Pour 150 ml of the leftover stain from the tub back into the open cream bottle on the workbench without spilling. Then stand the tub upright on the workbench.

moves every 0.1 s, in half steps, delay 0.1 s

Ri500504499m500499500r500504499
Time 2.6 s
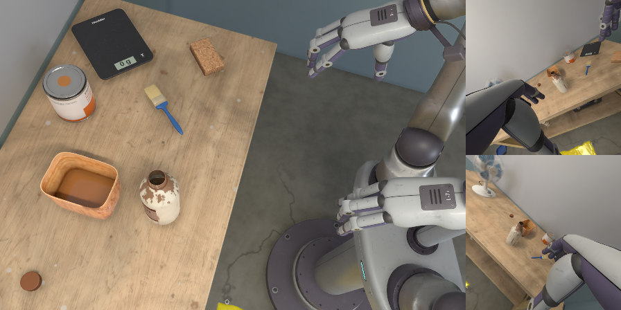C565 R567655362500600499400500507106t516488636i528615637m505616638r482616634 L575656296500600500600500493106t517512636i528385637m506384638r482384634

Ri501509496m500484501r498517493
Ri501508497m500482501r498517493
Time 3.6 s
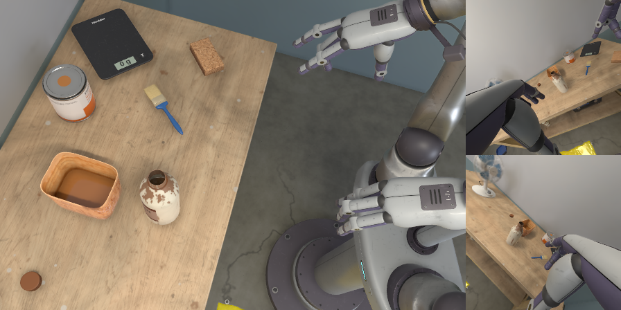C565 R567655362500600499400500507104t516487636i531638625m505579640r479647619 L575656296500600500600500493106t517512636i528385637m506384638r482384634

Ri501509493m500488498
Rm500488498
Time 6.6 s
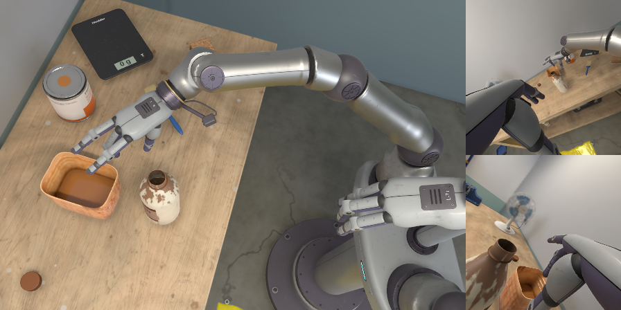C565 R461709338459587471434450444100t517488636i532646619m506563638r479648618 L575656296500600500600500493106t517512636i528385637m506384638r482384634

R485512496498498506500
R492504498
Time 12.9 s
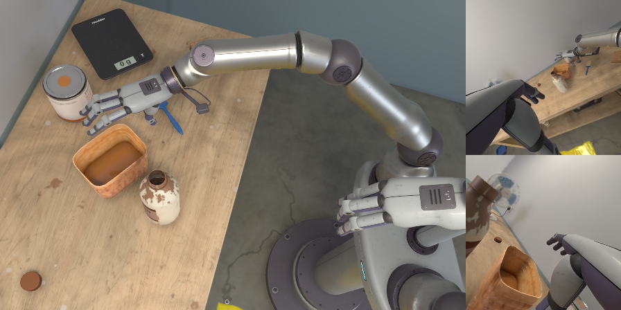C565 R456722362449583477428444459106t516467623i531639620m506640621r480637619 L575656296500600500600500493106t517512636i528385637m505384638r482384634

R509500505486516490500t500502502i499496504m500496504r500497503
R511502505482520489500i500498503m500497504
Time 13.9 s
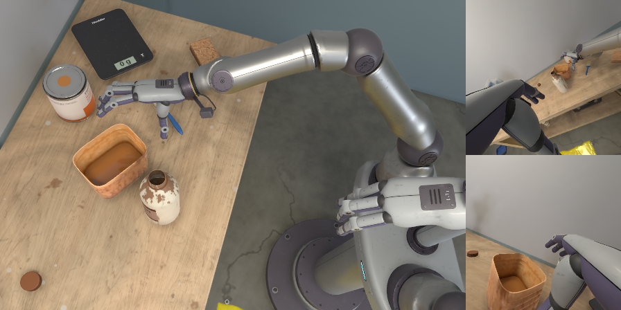C565 R462723365451579462413453514106t517473627i530631626m505633626r480634622 L575656296500600500600500493106t517512636i528385637m506384638r482384634

R511510505476514497500
R514514508473516499500i500501500
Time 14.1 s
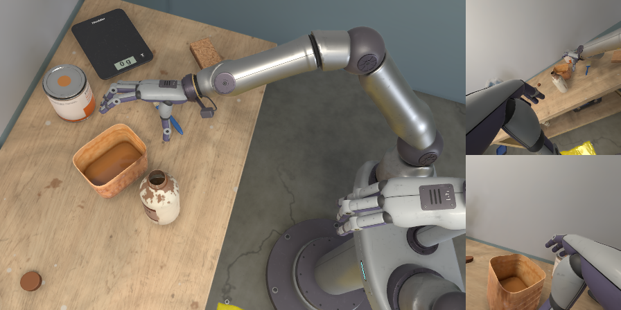C565 R463724365450576459414456524106t517470626i530632626m506634626r480634622 L575656296500600500600500493106t517512636i528385637m505384638r482384634

R516516511468516501500
R516518511465514505500
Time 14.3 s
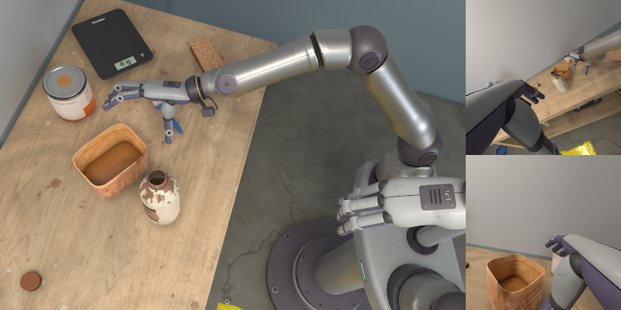C565 R465726367448573456415460535106t516470625i530632626m505634626r480634622 L575656296500600500600500493106t517512636i528385637m506384638r482384634

R516516503460512507500
R515518506463512504500
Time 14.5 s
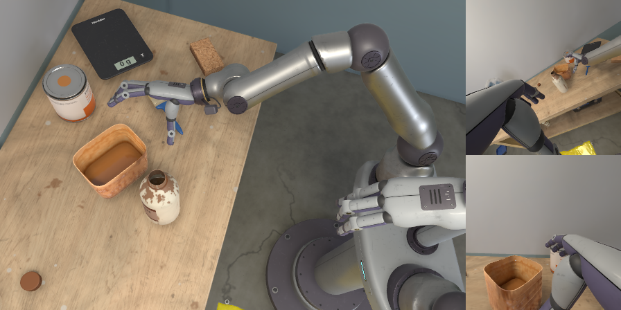C565 R467727367444565449418463544106t516469625i530633626m506634626r480634622 L575656296500600500600500493106t517512636i528385637m505384638r482384634

R514522510464512502500
R514524508464510502500
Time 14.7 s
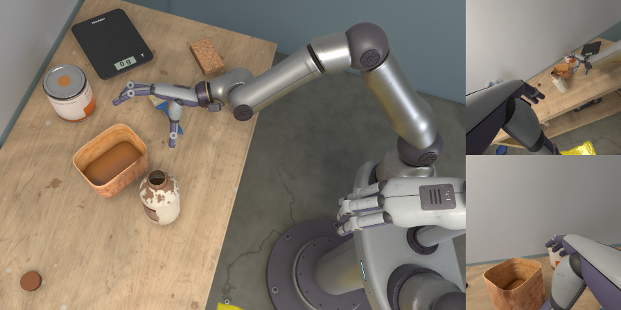C565 R468729368440557443421469552106t516469625i530633626m505634626r480634622 L575656296500600500600500493106t517512636i528385637m505384638r482384634

R514524508464510502500
R514522510464510502500
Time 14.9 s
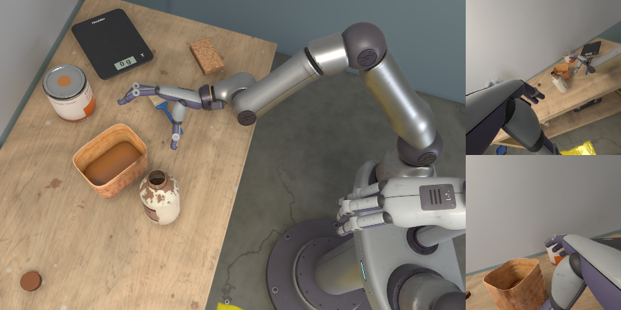C565 R470732369437546437424477561106t516469625i530633626m505634626r480634622 L575656296500600500600500493106t517512636i528385637m505384638r482384634

R514522510463508504500
R514524510463508504500
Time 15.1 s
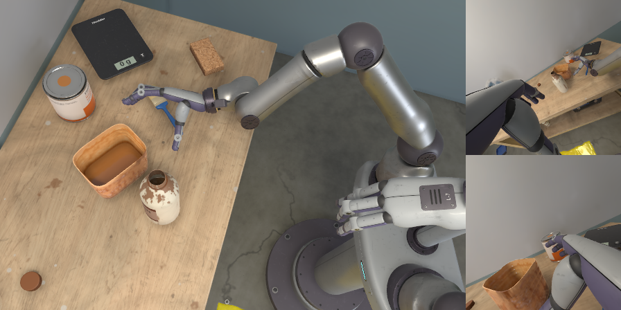C565 R471733370435538435426483565106t516469625i530633626m505634626r480634622 L575656296500600500600500493106t517512636i528385637m506384638r482384634

R512524508466508503500
R510518507472506502500
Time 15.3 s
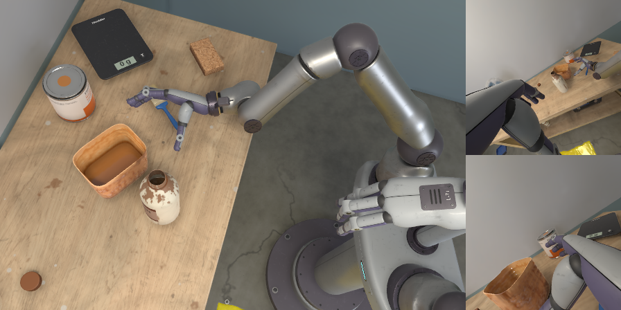C565 R472736371432528432428491569106t516469625i530633626m505634626r480634622 L575656296500600500600500493106t517512636i528385637m505384638r482384634

R508514507479504502500
R505508504487502501500
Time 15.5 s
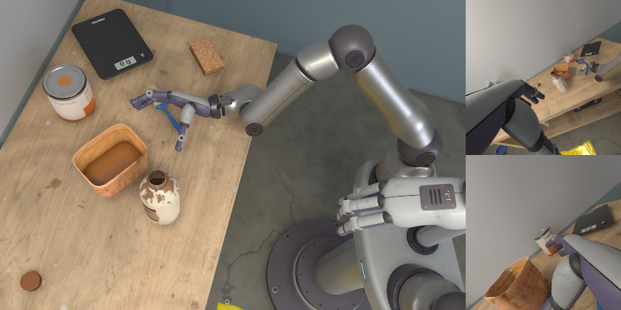C565 R473737372430521431429497571106t516469625i530633626m506634626r480634622 L575656296500600500600500493106t517512636i528385637m506384638r482384634

R502504501496500501500
hold
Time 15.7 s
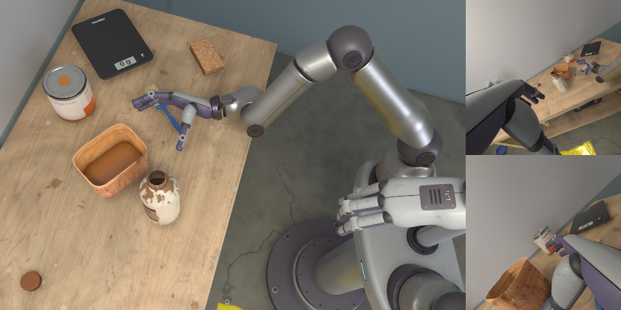C565 R474738372430518431430500571106t516469625i530633626m505634626r480634622 L575656296500600500600500493106t517512636i528385637m505384638r482384634

hold
hold
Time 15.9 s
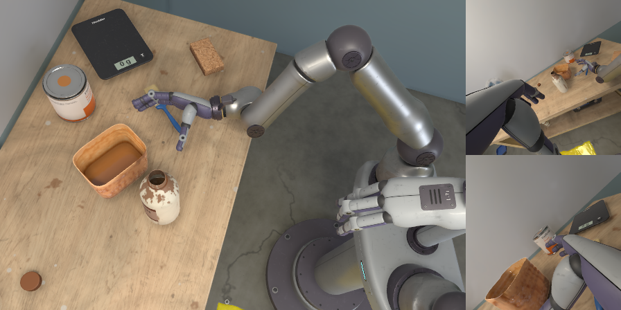C565 R474738372430518431430500571106t516469625i530633626m506634626r480634622 L575656296500600500600500493106t517512636i528385637m505384638r482384634

R495504494t501502501i500499501r500496502
R487508488t501508504i500494503m500497501
R476518476t501502501i500497502m500498502
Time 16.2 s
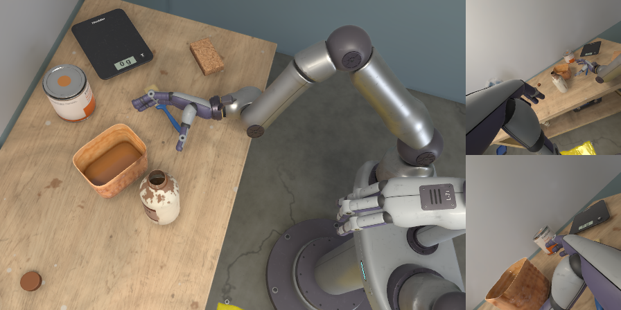C565 R473738371430518431430500571106t516470625i530632626m505634626r481632623 L575656296500600500600500493106t517512636i528385637m506384638r482384634

R466524465t500505503i500495502m500497501r500499501
R460524459t500516507i500489504m500494502
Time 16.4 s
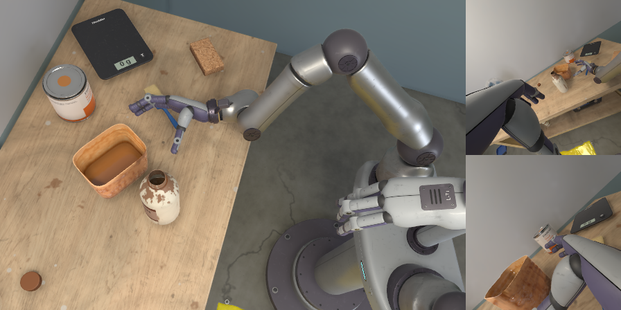C565 R471740369430518431429500571106t517474628i530629628m506632627r481631624 L575656296500600500600500493106t517512636i528385637m505384638r482384634

R456520456t500499500i500501500m500501500
R455516454t500506502i500497502m500497501
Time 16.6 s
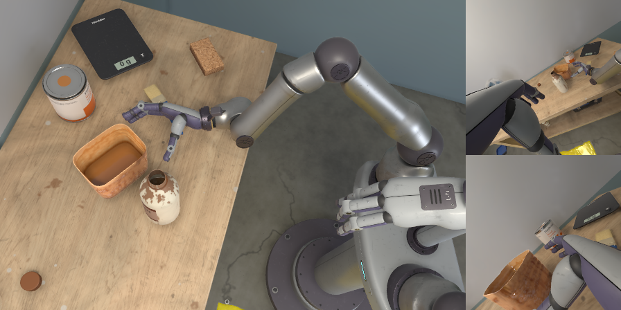C565 R466743365430518431429499571106t516478630i530626629m506630628r481630625 L575656296500600500600500493106t517512636i528385637m506384638r482384634

R458510457t500490495i501506498m500502501
R463508462
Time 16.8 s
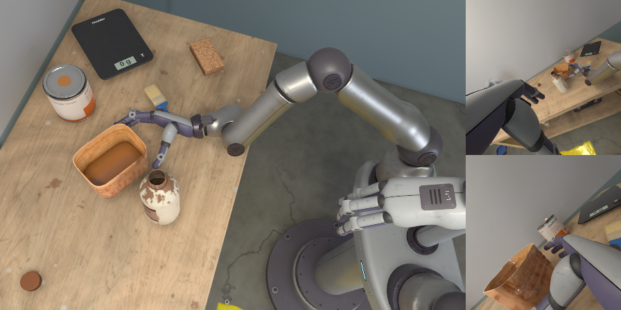C565 R461744359430517430429500571106t517479630i530626630m506630628r481630625 L575656296500600500600500493106t517512636i528385637m506384638r482384634

R469504470
R481500480i500502499
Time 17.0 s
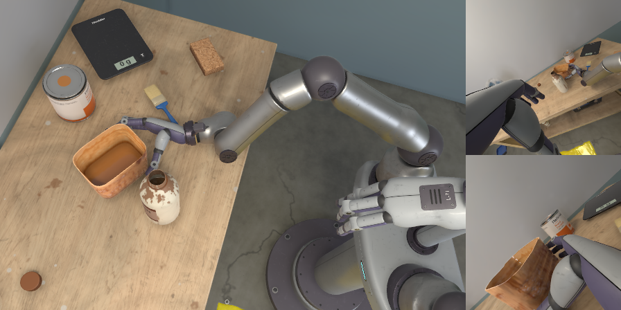C565 R457745355430518430429500571106t517476628i530627629m505630629r481630625 L575656296500600500600500493106t517512636i528385637m505384638r482384634

R492500491
R497500497
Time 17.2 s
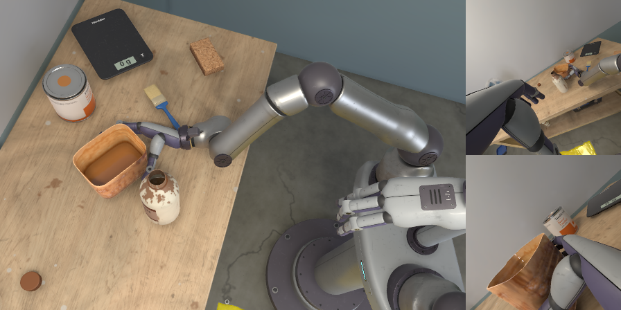C565 R455745353430518431429500571106t517473627i530629628m506631629r481630625 L575656296500600500600500493106t517512636i528385637m505384638r482384634

hold
hold
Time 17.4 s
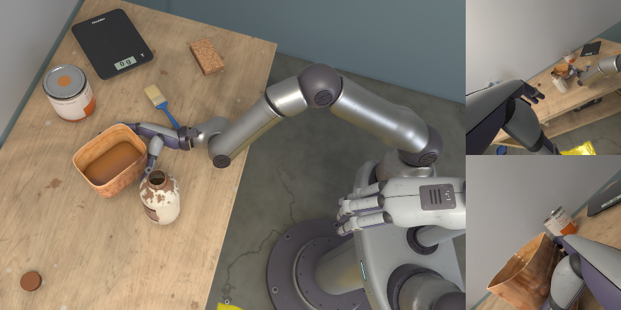C565 R454746352430518431429500571106t517473627i530629628m506631629r481630625 L575656296500600500600500493106t517512636i528385637m505384638r482384634

Rt500505503i499495504m500494504r501495504
hold
Ri499495504m500494504r501495504
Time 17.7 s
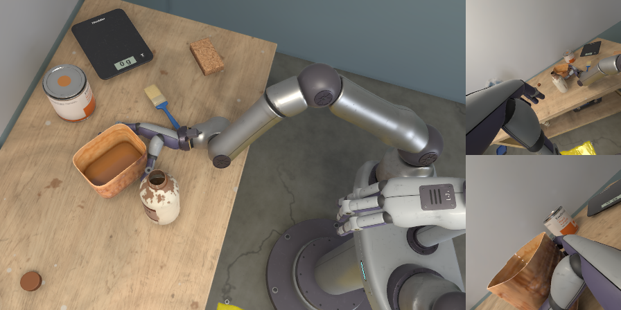C565 R454746352430518431429500571106t516474628i530628629m505630630r481629625 L575656296500600500600500493106t517512636i528385637m505384638r482384634

Rt500503501i500496502m500494503r501494503
Rt500502501i500499500m500494503r501494503
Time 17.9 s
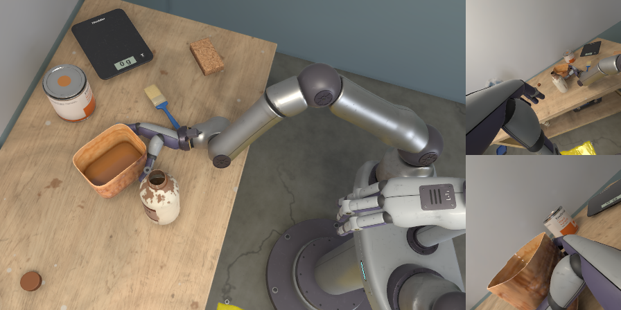C565 R454745352430518431430500571106t516477630i529625632m506625633r481626629 L575656296500600500600500493106t517512636i528385637m506384638r482384634

Rm500494503r501494503
Rt500502502m500495503r500496503
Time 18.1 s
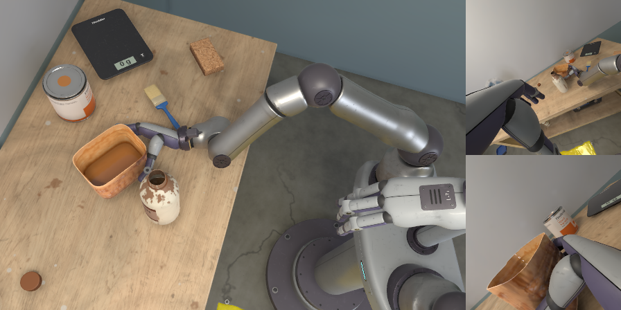C565 R454745352430518431430500571106t516479630i529623633m506621635r482622630 L575656296500600500600500493106t517512636i528385637m505384638r482384634

Rt500503502m500496502r500496502
Rt500503502m500495501r500496502
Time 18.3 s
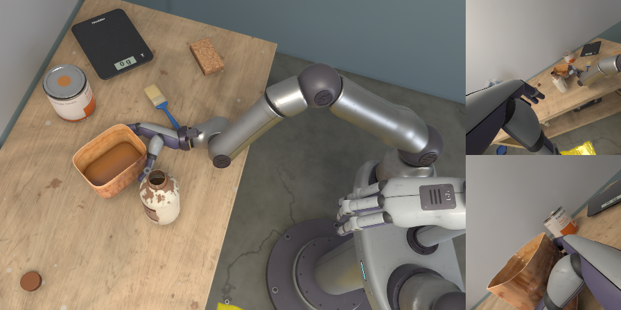C565 R454745352430518431429500571106t516480631i529624632m506617637r482618633 L575656296500600500600500493106t517512636i528385637m506384638r482384634

Rt500505503m500495500r500495501
Rt500505503m500494500
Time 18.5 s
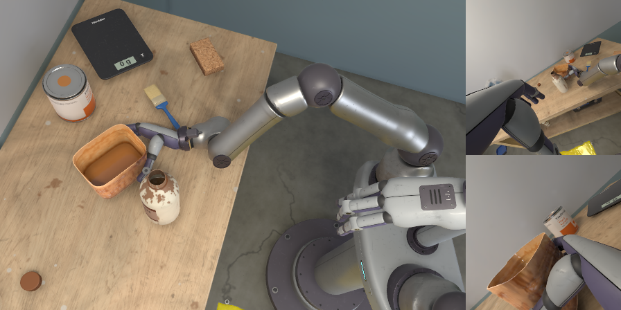C565 R454746352430518431429500571106t516482632i529624632m506615638r482616633 L575656296500600500600500493106t517512636i528385637m505384638r482384634

Rt501500500m500494500r500495500
Rt501509502i500495502m500496501r500499500
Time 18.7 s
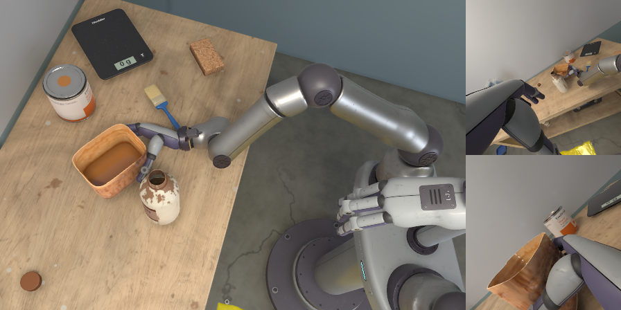C565 R454746352430518431430500571106t516483634i529624632m506613637r483613634 L575656296500600500600500493106t517512636i528385637m505384638r482384634

Rt501525505i499486505m500491501
Rt500541504i499479506m500486501
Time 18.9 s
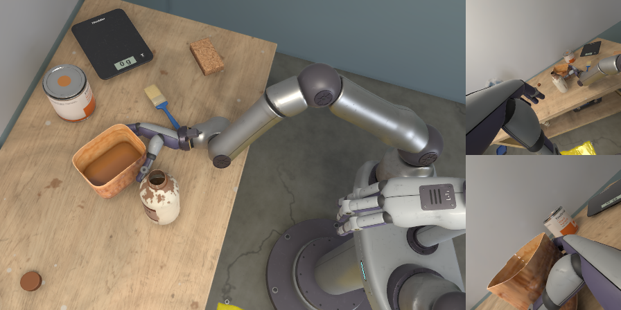C565 R454746352430517431430499571106t517487635i529622633m506612638r483612634 L575656296500600500600500493106t517512636i528385637m505384638r482384634

Rt501540502i499479505m500483500
Rt501538501i499479505m500476498r500499500
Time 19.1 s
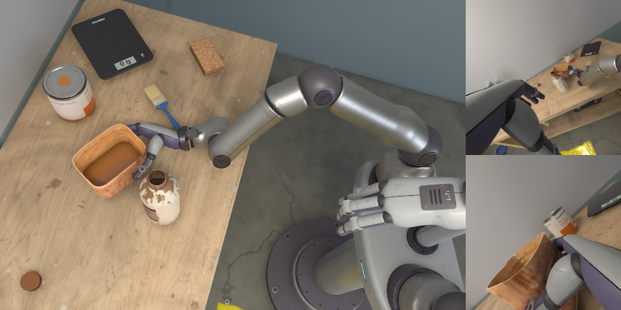C565 R454746352430517431430499571103t516494637i529616635m506611638r483612634 L575656296500600500600500493106t517512636i528385637m506384638r482384634

Rt501539502i499478505m500476498r501494500
Ri499479505
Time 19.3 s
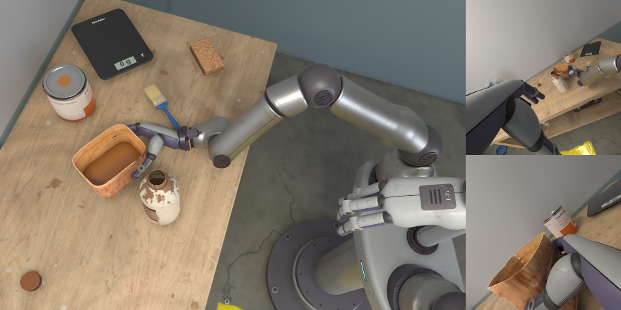C565 R454745352430517431430500571099t516497637i528614635m505610638r483612634 L575656296500600500600500493106t517512636i528385637m505384638r482384634

Rt501540502i499480505
Ri499480504r500494501
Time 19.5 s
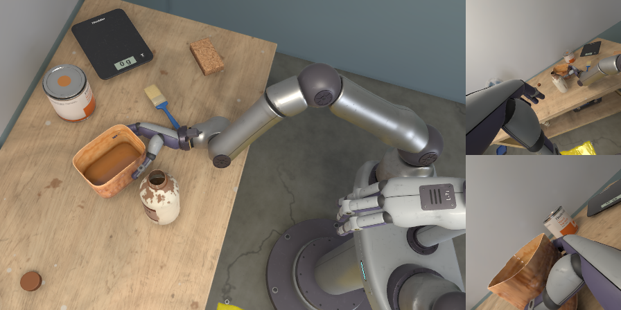C565 R454745352430517431430500571099t516496637i528613636m506609638r483609634 L575656296500600500600500493106t517512636i528385637m506384638r482384634

R498498499i499479504r500494501
R500496500i499479504
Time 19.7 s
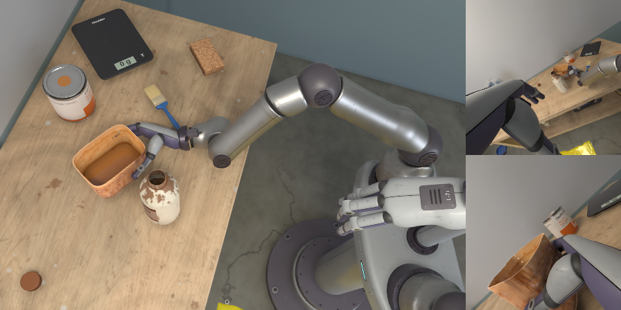C565 R454745352430517431430500571099t516496637i528614636m505609638r483609634 L575656296500600500600500493106t517512636i528385637m505384638r482384634

R500484500i499480504
R500464500i499480504
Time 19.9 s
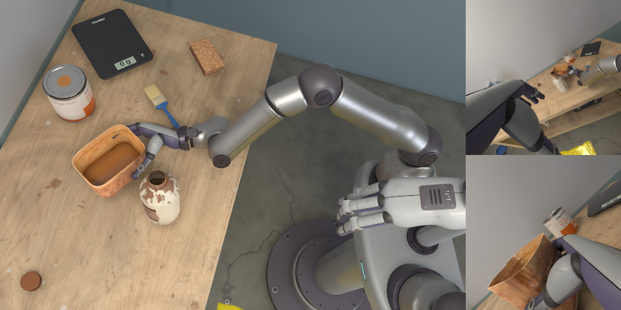C565 R454745352430517431429500571099t516496637i528613636m506609638r483608634 L575656296500600500600500493106t517512636i528385637m506384638r482384634

R501442502500498500500i499481504r500494501
R505424504500494500500i500481504r500494501
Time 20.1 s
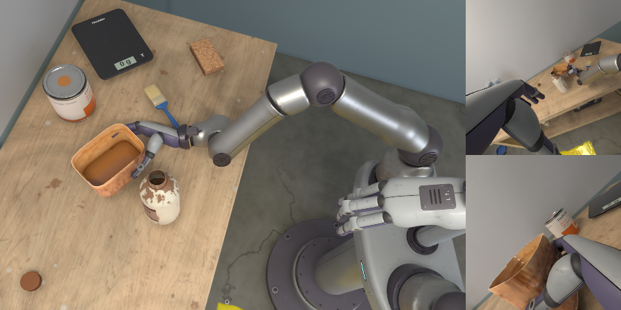C565 R454740352430518430429500571098t514496637i528613636m506609638r483609634 L575656296500600500600500493106t517512636i528385637m506384638r482384634

R507416506501488502500t503540501i500481504r500494501
R506416508505480506500i500480504r500494501
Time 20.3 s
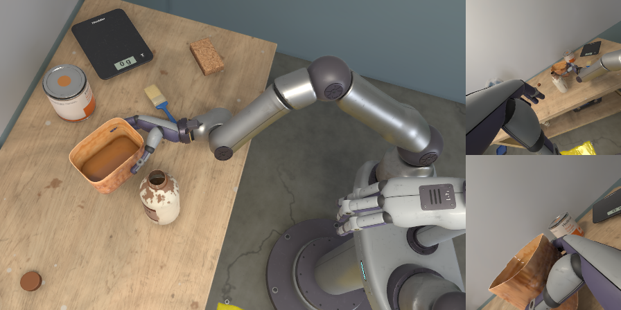C565 R455734352432518429428500569099t514496637i528613636m505609638r483609634 L575656296500600500600500493106t517512636i528385637m506384638r482384634

R507424510508476507500t504539501i500480504r500494501
R508436509510478509500i500481504r500493501
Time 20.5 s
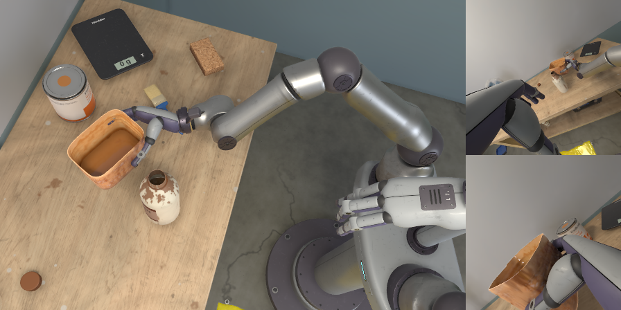C565 R456723353438518423422496562098t514497637i528613636m505609638r483609634 L575656296500600500600500493106t517512636i528385637m506384638r482384634

R508444509510478509500i500481504r500493501
R508450509510478509500i500481504r500493501
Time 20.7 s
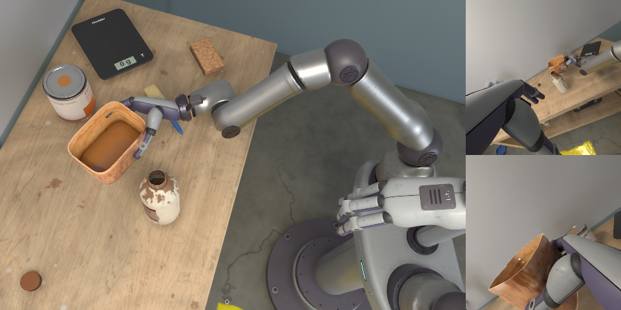C565 R457718354443520420418493557098t515497637i528613636m506609638r483609634 L575656296500600500600500493106t517512636i528385637m505384638r482384634

R508454507512478510500i500481504r500494501
R507458506512478510500i500481504r500493501
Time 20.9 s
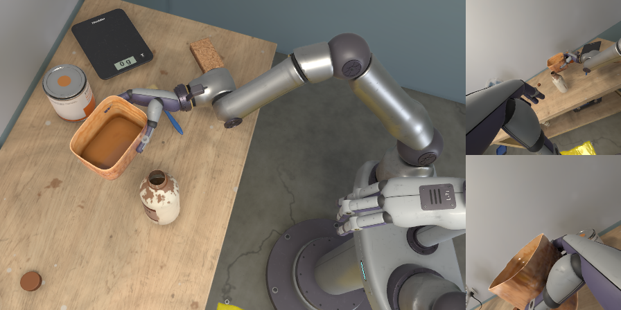C565 R458712354449521417414488549098t515497637i528613636m506609638r483608634 L575656296500600500600500493106t517512636i528385637m506384638r482384634

R507462504512478510500i500481504r500493501
R507462504514478508500i500481504r499493501
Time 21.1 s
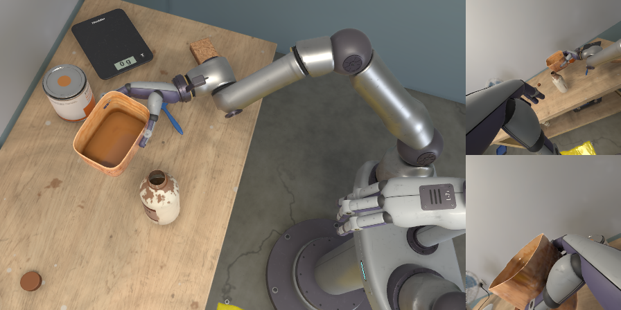C565 R459708355456524414411483541098t515497637i528613636m505609638r483608634 L575656296500600500600500493106t517512636i528385637m505384638r482384634

R509462505516480509500t504538502i500482504m500477499r499493501
R510466503516480509500i500482504r499493501
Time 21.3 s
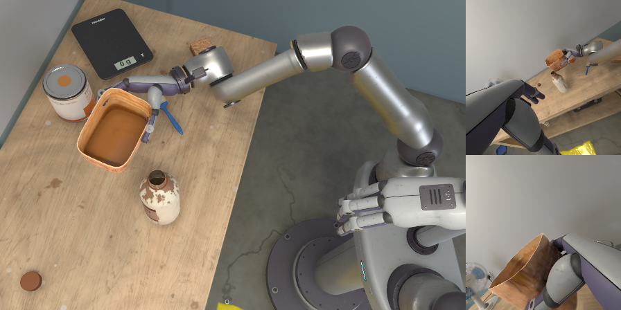C565 R460704355462528412408478532098t515497637i528613636m506609638r483608634 L575656296500600500600500493106t517512636i528385637m506384638r482384634

R510468501518480509500i500482504r499493501
R512470501519482512500i500482504r499494501
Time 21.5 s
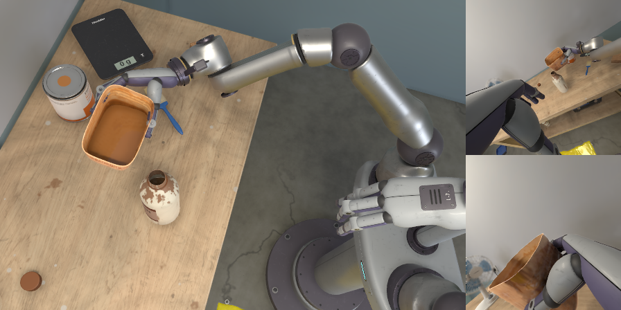C565 R461700355468533411407473524099t515496637i528613636m505609638r483608634 L575656296500600500600500493106t517512636i528385637m505384638r482384634

R513472499519484512500i500482504r499494501
R513476498519486512500i500482504m499477498r499494501
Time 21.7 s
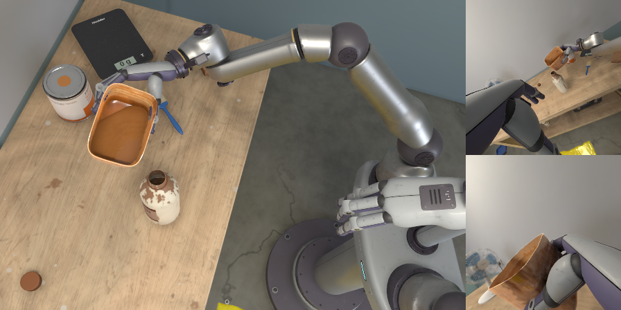C565 R463697356473539412406468515099t516496637i528614636m506609639r483608634 L575656296500600500600500493106t517512636i528385637m505384638r482384634

R513482498518490511500i500482504m499477498r499494501
R511486497513494512500i500482504m499477498r499494501
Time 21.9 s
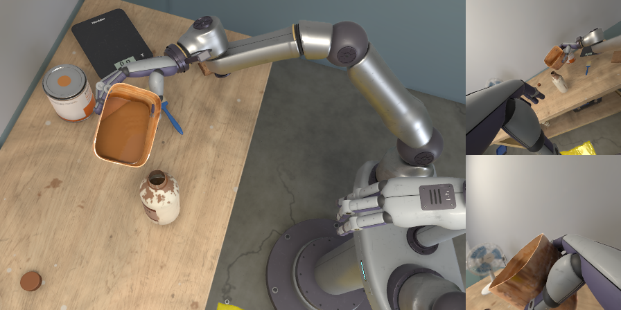C565 R464695355476545414407463507099t516496637i528614636m505609639r483608634 L575656296500600500600500493106t517512636i528385637m506384638r482384634

R509490496512496510500t503538502i500482504m499477498r499494501
R507494498508498507500i501482504m499477498r499494501
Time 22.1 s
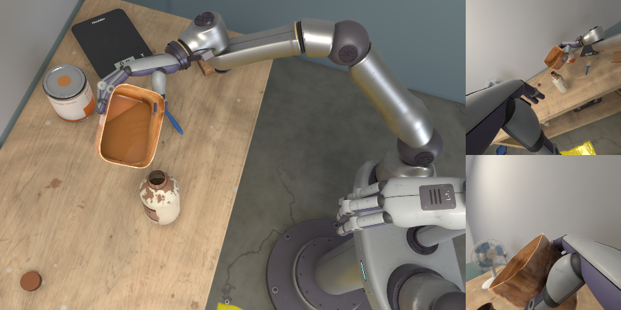C565 R466694355476549416409459503099t516496637i528614636m506609639r483608634 L575656296500600500600500493106t517512636i528385637m505384638r482384634

R504496499503500505500i501483504m499477498r499494501
R502498499501500504500i501483504m499477498r499494501
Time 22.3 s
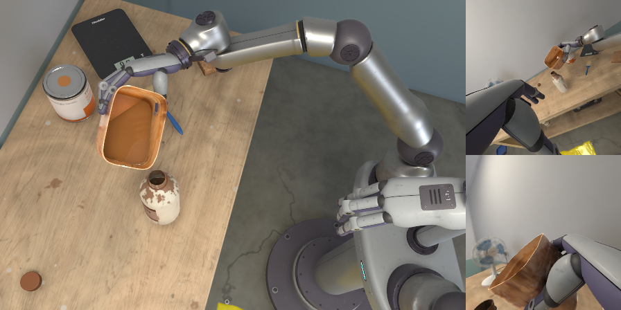C565 R466693355475551418410457500099t516496637i528614636m506608639r483608634 L575656296500600500600500493106t517512636i528385637m505384638r482384634

Ri501483504m499477498r499494501
Ri501483504m499477498r499494501
